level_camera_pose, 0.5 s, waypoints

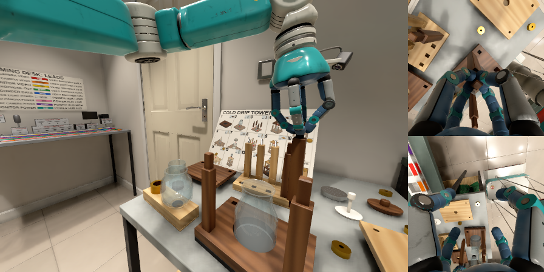R 397 -72 -86, 0 100 1, -100 0 0, 78, tips 0 -46 123, 45 0 123, 0 46 123, -46 0 123. L 175 28 245, 15 99 -9, 74 -17 -65, 5, tips 0 9 122, 8 0 122, 0 -10 122, -10 0 122. Base. Head 35 10. Camera 256, 0 18 98, 100 0 0
R599482229500600501400500500078t500500500i500500500m500500500r500500500 L544507311515599491574483435005t500500500i500500500m500500500r500500500 B500500500 E500500

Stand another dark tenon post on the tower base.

R599482228499600501400499499078t500499500 L545513303514599491573483434000t500472476i461500459m500538462r539500460 B501500500
